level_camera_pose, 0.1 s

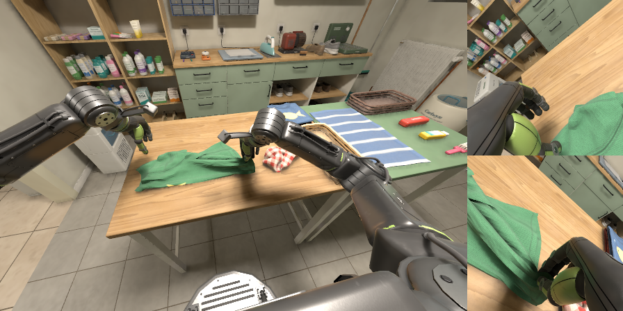R 46 406 390, 2 100 -5, -22 5 97, 0, tips 15 45 121, 19 59 125, 4 57 125, -12 52 122, -28 54 110. L -299 353 407, -1 100 1, 21 1 -98, 50, tips 15 -14 124, 21 -79 125, 4 -80 125, -13 -80 122, -28 -81 109. Base. Head -12 45. Camera 470, 0 71 71, 100 0 0
R511601347502600495478505597000t500500500i500500500m500500500r500500500l500500500 L425588352499600501521501402050t500500500i500500500m500500500r500500500l500500500 B500500500 E500500

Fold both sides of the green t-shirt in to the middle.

Rt504524487i501481492m500492497r500501500 L430589353499600501521501402050t501500500
